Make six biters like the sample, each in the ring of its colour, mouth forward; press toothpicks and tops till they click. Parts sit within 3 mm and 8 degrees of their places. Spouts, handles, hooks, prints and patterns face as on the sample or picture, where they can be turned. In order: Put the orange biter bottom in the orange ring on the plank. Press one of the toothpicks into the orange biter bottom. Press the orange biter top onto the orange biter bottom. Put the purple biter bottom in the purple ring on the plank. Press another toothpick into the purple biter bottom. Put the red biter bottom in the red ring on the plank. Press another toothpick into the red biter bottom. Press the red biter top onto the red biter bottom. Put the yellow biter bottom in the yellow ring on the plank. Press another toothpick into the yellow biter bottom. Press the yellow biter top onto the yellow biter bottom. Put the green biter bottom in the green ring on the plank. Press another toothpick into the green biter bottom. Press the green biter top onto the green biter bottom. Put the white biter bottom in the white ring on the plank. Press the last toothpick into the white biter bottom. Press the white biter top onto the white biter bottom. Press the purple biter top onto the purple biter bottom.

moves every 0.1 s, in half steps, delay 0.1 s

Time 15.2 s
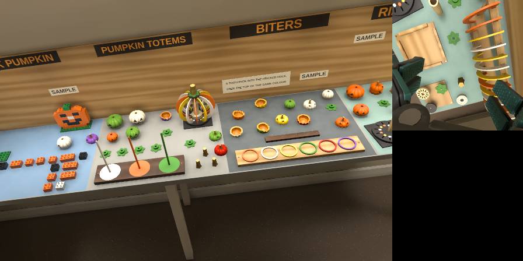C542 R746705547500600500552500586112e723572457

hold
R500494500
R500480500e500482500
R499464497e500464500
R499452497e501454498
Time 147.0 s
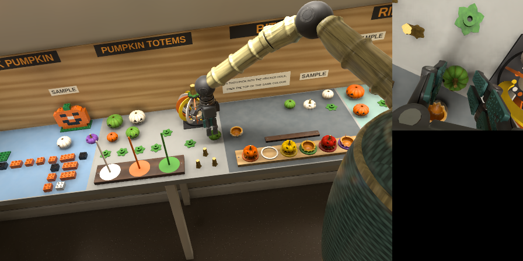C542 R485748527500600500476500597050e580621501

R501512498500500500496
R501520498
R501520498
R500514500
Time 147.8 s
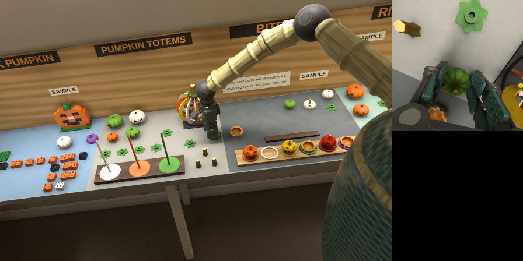C542 R485752527500600500476500597044e579624502

hold
hold
hold
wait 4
R500476500
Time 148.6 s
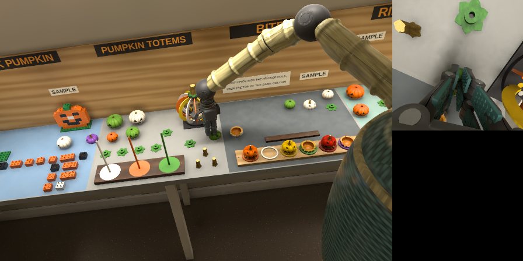C542 R485752527500600500476500597008e579624502

R501448498e517466498
R515422494500504500500e530446498
R534416489500510500500e543430496
R561434481500520500500e555424496
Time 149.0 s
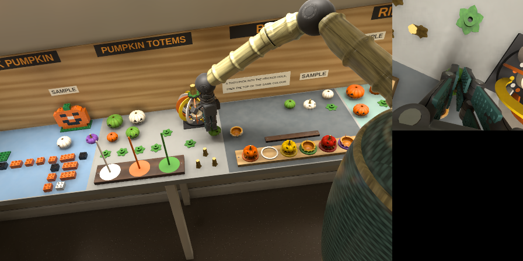C542 R488740526500600500478500598008e585612501

R586458472500528500500e564426496
R601478466498530499500e566432495
R605488466498532499500e564436492
R605492466499532497500e559440489
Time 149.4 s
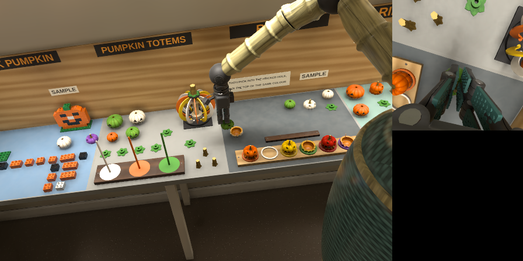C542 R507732520499600500499500600008e599596499

R606492465499532497500e556442485
R606492465499534497500e558442482
R606492465498534499500
R605494466498532499500
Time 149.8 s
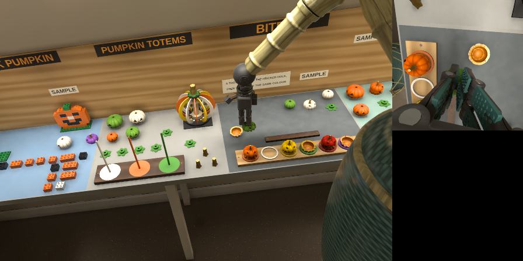C542 R530730513499600500523500597008e612584495

R605494466499532497500
R605494466499532497500
R603494465499532497500e541452470
R603496465499532497500e538456468
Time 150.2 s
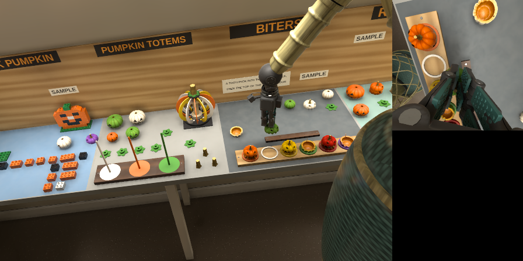C542 R553729505499600500546500589008e621572489

R605498466501532498500e533456465
R603502465501532498500e523460467
R598510467498532499500e508468473
R575530475498524499500e479490488
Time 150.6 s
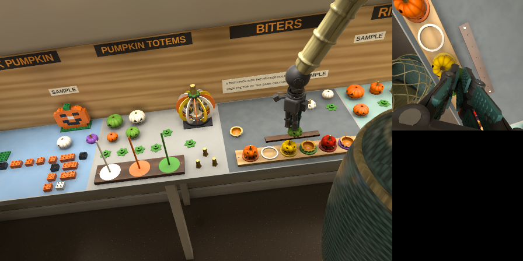C542 R576729498499600500567500575008e626563482

R547546485499514497500e453510502
R522534494e461512504
R504510500501502498500e486504501
hold
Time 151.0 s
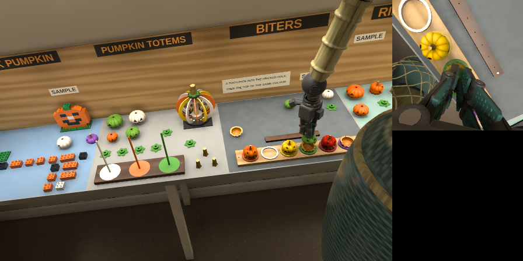C542 R584736495500600500573500568008e620565482

hold
hold
hold
R498500499
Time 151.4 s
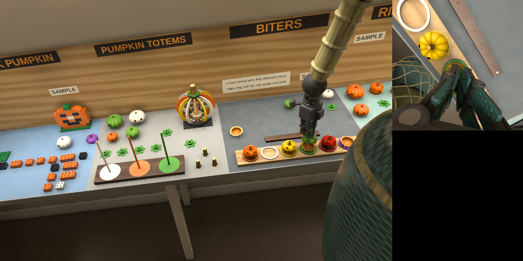C542 R585736495500600500574500568008e620565482

hold
R498500499
hold
hold
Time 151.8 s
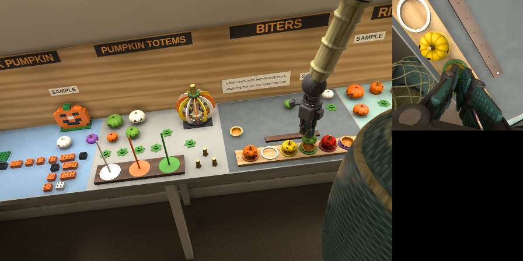C542 R584736495500600500574500568008e619565482

hold
R501506498500504500500
R503512499500508500500
R502516501500506500500
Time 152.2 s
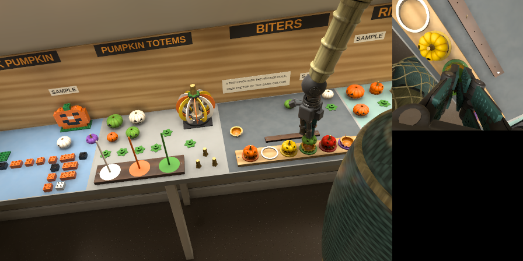C542 R585738495500600500576500566008e617566482

R500516500
R500516500
R500518500
R500522500
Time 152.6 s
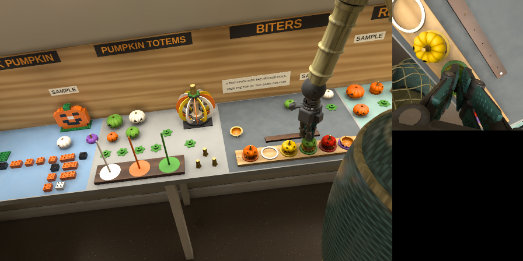C542 R585742495500600500576500565008e612568484

R500522500
R499522497
R499528497
R501528498
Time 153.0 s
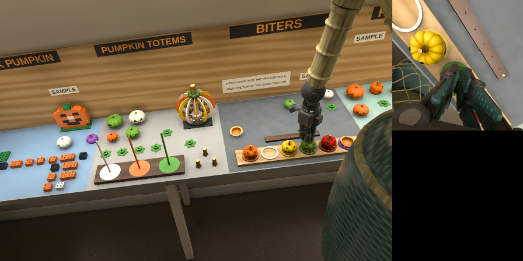C542 R585744495500600500576500565008e609570484

hold
R501528498
hold
R501524498
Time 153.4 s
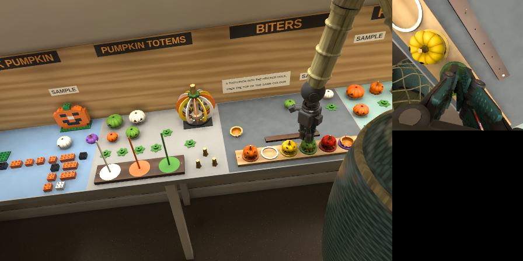C542 R585744495500600500576500565008e610570484

R501510498
R500492500
R498476499
R496466498
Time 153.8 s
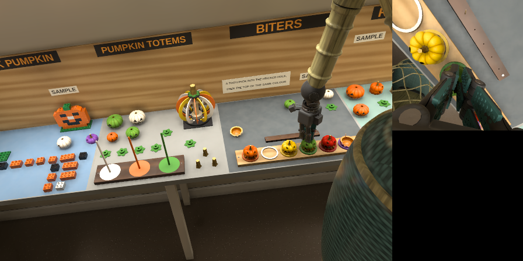C542 R585742495500600500576500565008e612568483

R498474499
hold
hold
R497500501
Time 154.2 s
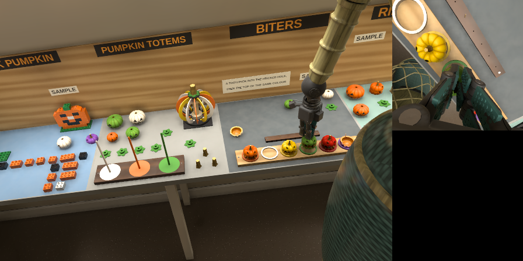C542 R584739495500600500576500565008e616566482

hold
hold
R501500498
R501498498
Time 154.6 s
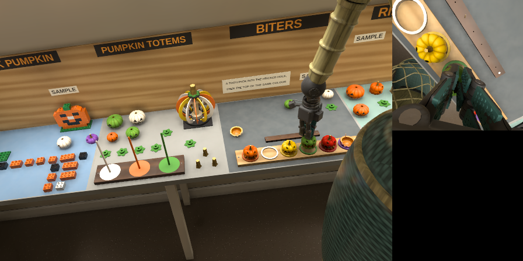C542 R584739495500600500576500565008e616566482

R501498498
hold
hold
hold
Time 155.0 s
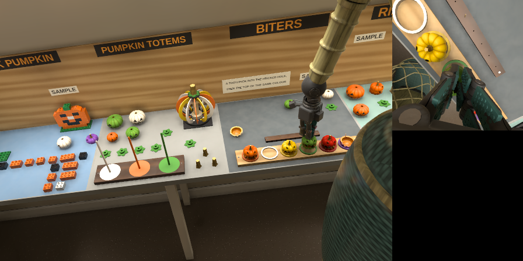C542 R585738495500600500576500565008e616566482

R501512498e490510506
R504524497e475518512
R503526499e472516510
R500516500500500500516
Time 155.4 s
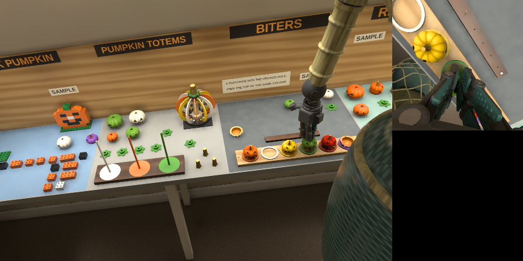C542 R585742495500600500576500565008e612569484

R501506498
hold
hold
hold
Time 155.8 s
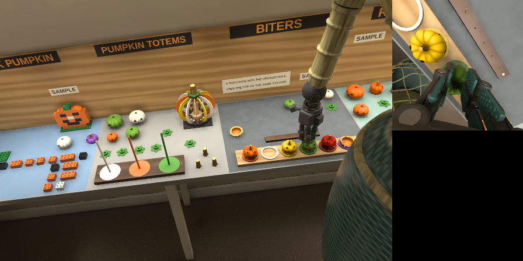C542 R585743495500600500576500565025e611569484

R498500499
R498500499
hold
hold
R500476500
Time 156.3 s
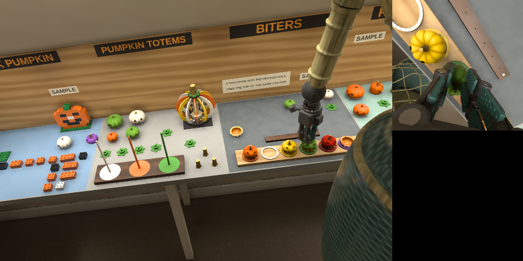C542 R585743495500600500576500565024e610569484

R495456502500500500540
R465464515500500500540
R432486533500500500540
R411500545500500500527e497530526
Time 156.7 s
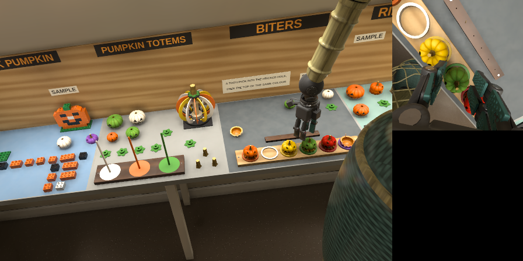C542 R578736498500600500576500565069e617567484

R407504545
R408504543
R408504543
R407508545e468542526
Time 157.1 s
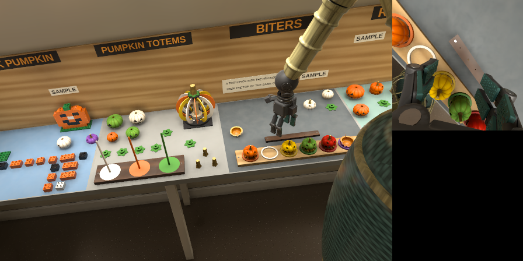C542 R555738509500600500576500565077e612575489

R407510545e466544525
R410508544e459546521
R410508544e458544518
R408508543e456548517
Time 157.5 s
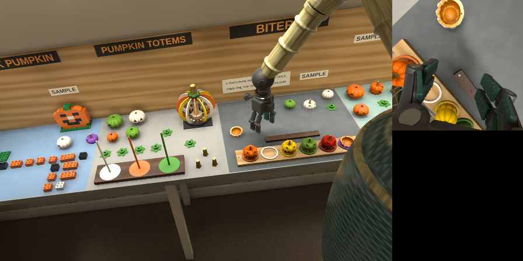C542 R537739518500600500576500565077e604585494

R408512543e453550515
R411522542e448556515
R420534538e447562514
R448548524e457558513
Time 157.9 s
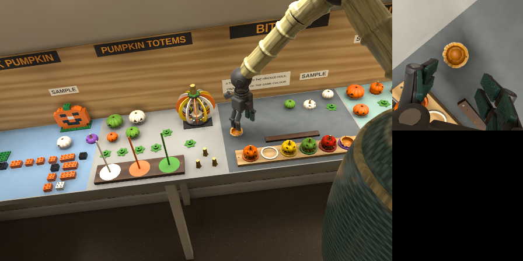C542 R518744527500600499576500565077e593598498

R476556510
R494538503
hold
hold
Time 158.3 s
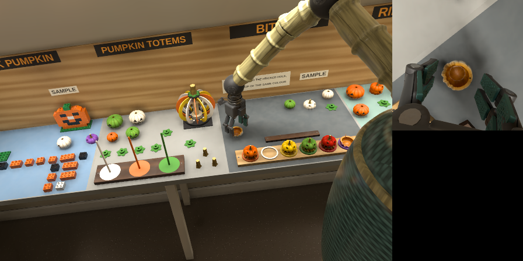C542 R515752529500600500576500565077e589605499

hold
R500514500
R498528499
R498528499
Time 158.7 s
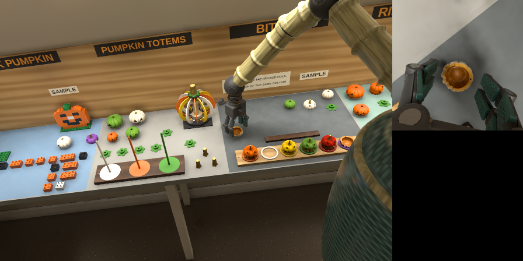C542 R515755529500600500576500565077e587606500

R500516500
hold
hold
R500500500500500500476
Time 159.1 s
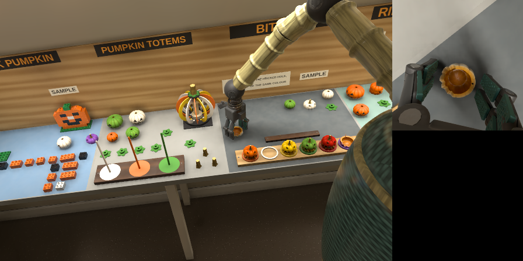C542 R515757529500600500576500565077e587608500

hold
hold
hold
hold
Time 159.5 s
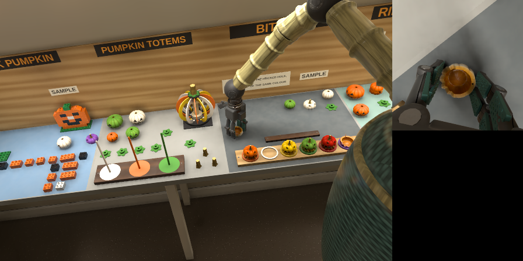C542 R515757529500600500576500565058e587608500

hold
R498500499500500500494
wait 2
R500474500
R501448498
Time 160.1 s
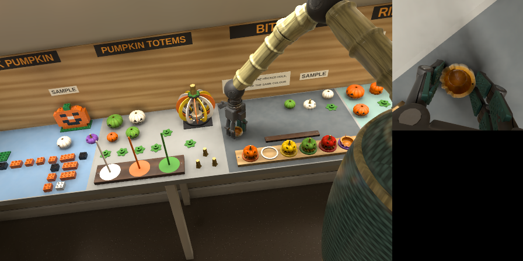C542 R515757529500600500576500565058e587607500

R508426489500496500500e531448490
R518422476501490498500e541442488
R531436460500480500500e544440486
R544458444498470499500e543448487
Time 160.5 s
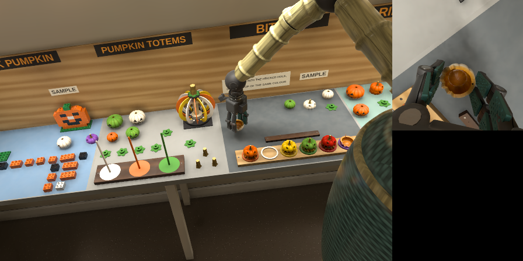C542 R517741525500600501572500569058e595594497

R553476436498466499500e541456488
R553488433498466499500e535462490
R553494433498468499500e531468490
R552494435498468499500e529470489
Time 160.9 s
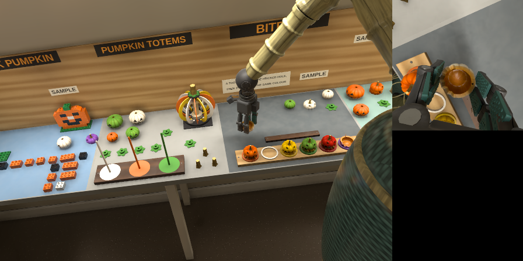C542 R529737511500600500553500585058e603585494

R553496436500466500500e526472489
R554502434500466500500e522476489
R552518435498468499500e505486491
R546536441499470497500e485498494
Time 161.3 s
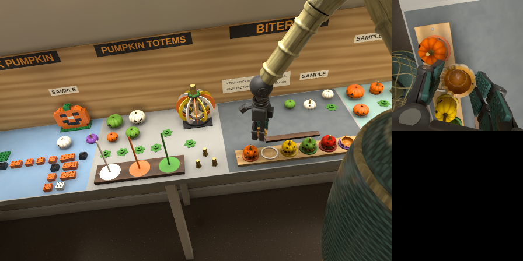C542 R541737497499600500530500595058e606579491

R531550460501480498500
R516554479500490500500
R505536491
hold
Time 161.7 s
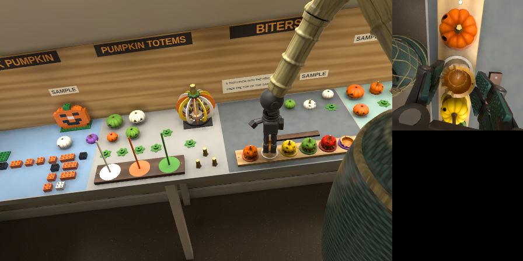C542 R547748490500600500517500599058e598582491

R500498500
hold
R500502500
R498514499
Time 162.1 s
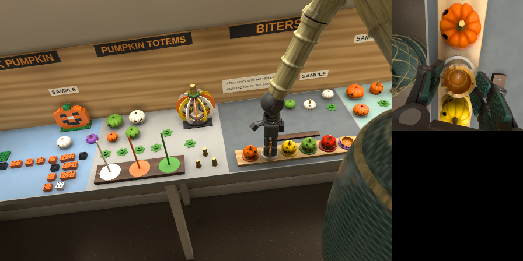C542 R547748490500600500517500598058e598582491

R498526499
R498526499
R498518499500500500510
R500506500500500500508
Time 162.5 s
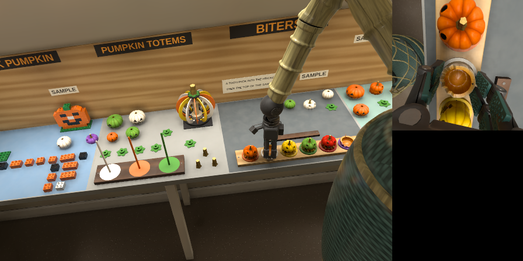C542 R546753489500600500517500599058e594586491

hold
hold
hold
hold
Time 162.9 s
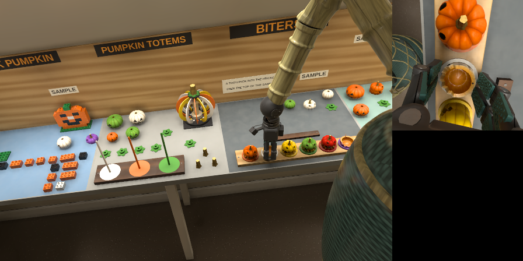C542 R546753489500600500517500599066e594586491

R500480500
R501460503
R509452521e567480511
R519456540500500500460
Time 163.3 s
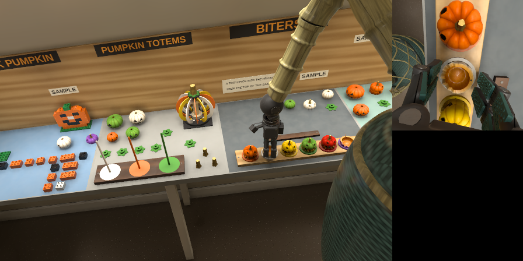C542 R547748490500600500517500599066e601582491

R528468561500500500460
R533482573498500499460
R534500576498500499461
R533512573e556532531
